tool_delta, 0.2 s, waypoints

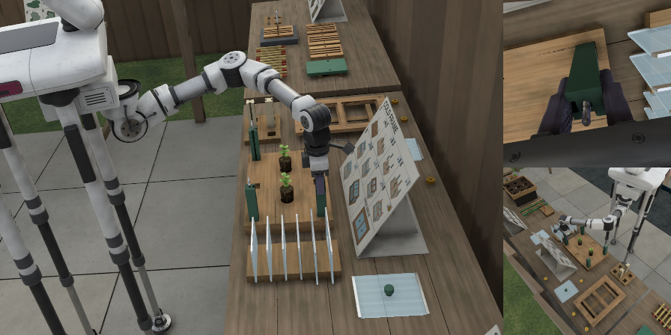R 89 917 1214, 1 100 0, -2 0 -100, 28. Base. Camera 1058, -6 56 82, 99 11 0

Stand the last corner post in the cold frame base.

R500500503499499501472 B500500500
